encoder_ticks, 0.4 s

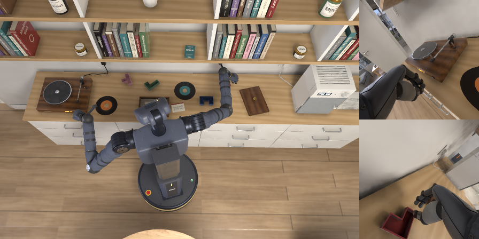R joints 25 52 -8 67 15 -85 75, 490 -677 60, 0 0 -100, 3 -100 0, 12, tips 15 34 124, 23 60 126, 6 60 125, -10 40 66, -21 39 59. L joints -8 43 15 117 13 -76 54, 477 493 118, 24 5 -97, -69 -70 -21, 0, tips 15 -45 123, 24 -51 125, 6 -51 124, -10 -43 56, -22 -42 51. Torso joints 639. Base. Camera -514 47 1829, 41 -12 -91, -28 -96 0
2336,2643,1957,2806,2215,1084,2900,12,15,34,124,23,60,126,6,60,125,-10,40,66,-21,39,59,1958,2532,2220,3385,2197,1188,2659,0,15,-45,123,24,-51,125,6,-51,124,-10,-43,56,-22,-42,51,639,0,0,2048

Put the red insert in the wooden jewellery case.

2335,2638,1955,2800,2210,1094,2903,12,15,34,125,23,60,126,6,60,125,-10,40,66,-21,39,59,1958,2532,2220,3385,2197,1188,2659,0,17,-58,118,21,-44,122,5,-46,121,-11,-43,55,-22,-42,51,639,0,0,2048
